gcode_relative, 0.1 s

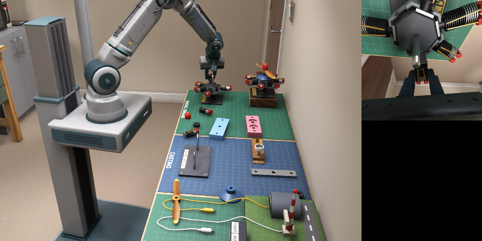R 375 496 896, -16 42 -89, -94 -35 0, 25. Base. Camera 692 -1147 1530, -24 85 -47, 96 27 -1

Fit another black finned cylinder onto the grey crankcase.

G91 G1 X-0.2 Y0.8 Z-2.0 A0.0 B0.0 C0.0 S0.1
